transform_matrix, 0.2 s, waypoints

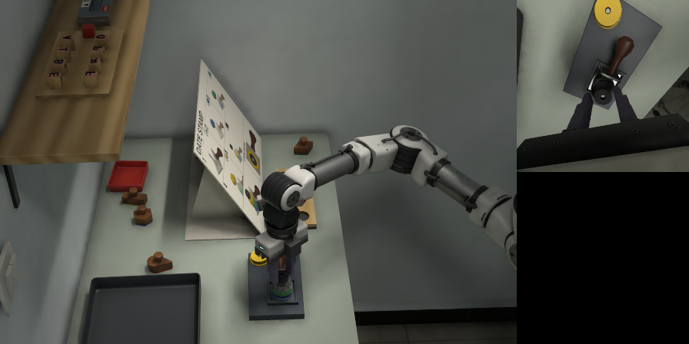R 765 -36 83, 0 1 -100, -75 -66 -1, 37. Base. Camera 757 1282 1351, 3 -80 -60, -100 -2 -3
matrix: 0.663 -0.748 0.005 0.765 -0.748 -0.663 0.010 -0.036 -0.004 -0.010 -1.000 0.083; gripper: 0.037
base: 0.000 0.000 0.000

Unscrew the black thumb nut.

matrix: 0.234 -0.972 0.004 0.765 -0.972 -0.234 0.014 -0.036 -0.013 -0.007 -1.000 0.083
